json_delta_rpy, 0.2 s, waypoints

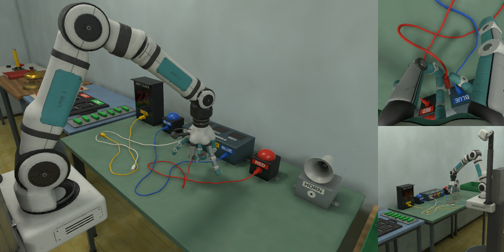R 547 -109 80, 4 2 -100, 99 10 5, 10, tips 0 -5 132, 101 -33 138, 15 19 132, -7 6 133, -102 -33 138. Base. Camera -67 -647 582, 65 64 -41, 70 -71 2

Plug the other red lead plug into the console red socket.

{"arm": {"position": {"x": 6.6, "y": 46.3, "z": -8.0}, "rotation": {"roll": 0.5, "pitch": -0.5, "yaw": 9.1}, "grip": 0.00, "thumb": {"thumb_x": 0.0, "thumb_y": 1.0, "thumb_z": -1.0}, "index": {"index_x": 0.1, "index_y": 0.1, "index_z": -0.1}, "middle": {"middle_x": -2.7, "middle_y": -1.4, "middle_z": -1.5}, "ring": {"ring_x": 2.6, "ring_y": -0.5, "ring_z": -1.9}, "little": {"little_x": -4.0, "little_y": -1.2, "little_z": -4.0}}}
